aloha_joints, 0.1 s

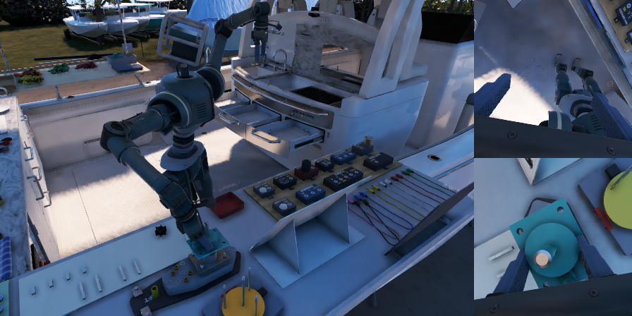R joints 27 101 -48 78 -52 60 -67, 372 -609 148, 33 24 -91, 59 -81 1, 61. L joints -1 141 37 93 -32 109 -148, 312 276 536, 0 0 -100, 0 -100 0, 110. Torso joints 507. Base. Camera 689 -1257 865, -27 82 -51, 95 31 0
[-0.012, 2.467, 0.638, 1.623, -0.566, 1.897, -2.589, 1.00, 0.465, 1.759, -0.843, 1.360, -0.911, 1.046, -1.170, 0.56, 0.507, 0.000, 0.000, 0.000]

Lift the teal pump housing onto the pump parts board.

[-0.012, 2.466, 0.637, 1.625, -0.567, 1.897, -2.589, 1.00, 0.493, 1.811, -0.764, 1.373, -0.923, 1.152, -1.120, 0.50, 0.507, 0.000, 0.000, 0.000]
